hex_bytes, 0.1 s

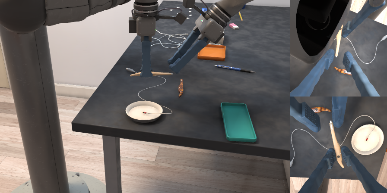R 4 398 876, 1 100 0, 0 0 -100, 13. L 86 383 885, -61 79 -3, -4 0 100, 22. Camera 487, 0 48 88, 100 0 0

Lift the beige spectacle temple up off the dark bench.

7F97FE805800800800FFF800800800800800800D24
